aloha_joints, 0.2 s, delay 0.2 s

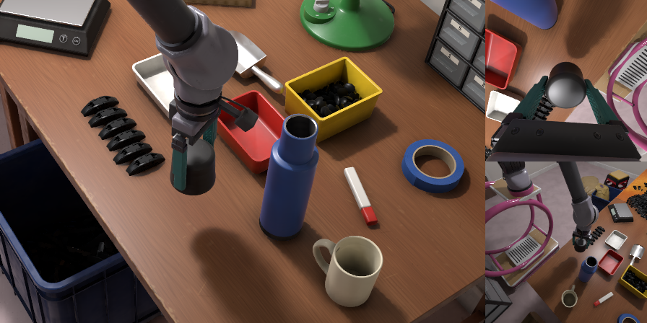R joints 96 49 4 100 -15 35 -121, 195 -684 139, 0 -1 -100, -42 91 0, 73. Camera -489 -196 1145, 49 -42 -76, -57 -82 9
[1.668, 0.857, 0.074, 1.751, -0.270, 0.614, -2.108, 0.91]

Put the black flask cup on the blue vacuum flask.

[1.743, 0.740, 0.136, 1.641, -0.367, 0.892, -2.359, 0.78]
